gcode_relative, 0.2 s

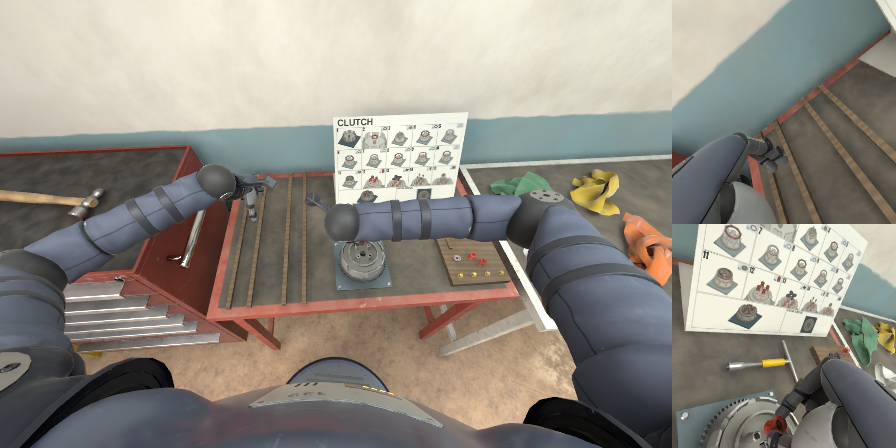R 474 -36 920, 0 0 -100, 81 -59 0, 4, tips 15 34 124, 16 60 126, 7 45 62, -10 43 56, -22 41 51. L 561 277 928, 0 0 -100, -99 -15 0, 84, tips 15 3 125, 24 -97 126, 6 -97 125, -10 -40 66, -22 -39 60. Base. Camera 123 6 1476, 58 5 -82, 8 -100 0

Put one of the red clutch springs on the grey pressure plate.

T1 G91 G1 X-3.3 Y9.0 Z-1.2 A0.0 B0.0 C-0.1 S0.0
T2 G91 G1 X0.0 Y0.0 Z0.0 A0.0 B0.0 C0.0 S84.0
